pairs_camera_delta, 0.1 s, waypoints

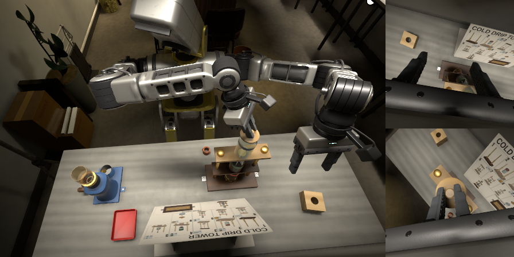R 171 7 560, 46 63 63, -43 78 -46, 16. L 304 99 496, 4 78 63, -100 8 -3, 78. Base. Camera 1705, -2 -52 -86

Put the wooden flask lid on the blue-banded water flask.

R: position x=+8 y=+6 z=+17 rotation rx=+0.0 ry=+0.3 rz=-0.1 grip=-16 | L: position x=+0 y=+0 z=+0 | base forward=+0 left=+0 turn_left=+0.0
